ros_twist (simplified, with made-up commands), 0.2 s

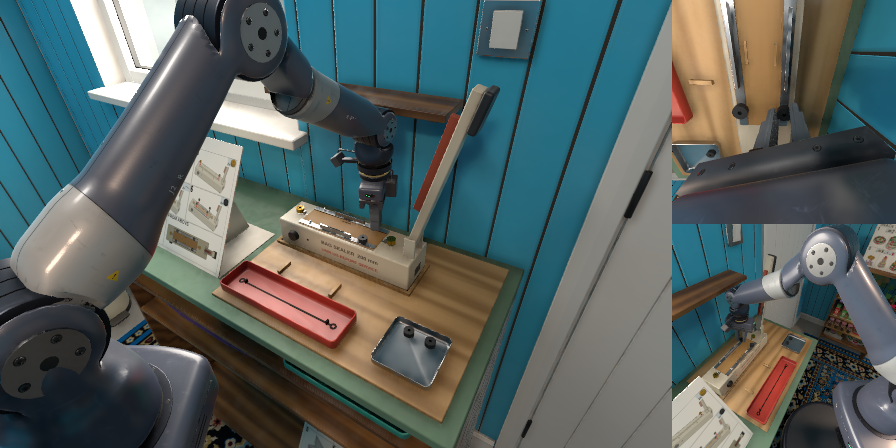R 516 -364 104, 4 -3 -100, 97 -23 5, 19. Base. Camera -168 -311 600, 81 4 -59, 1 -100 -6

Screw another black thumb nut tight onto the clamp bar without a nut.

twist: {linear: {x: -0.001, y: 0.000, z: -0.002}, angular: {x: 0.09, y: -0.06, z: -2.06}}
gripper: {position: 0.015}
cmd_vel: {linear: {x: 0.000, y: 0.000}, angular: {z: 0.00}}
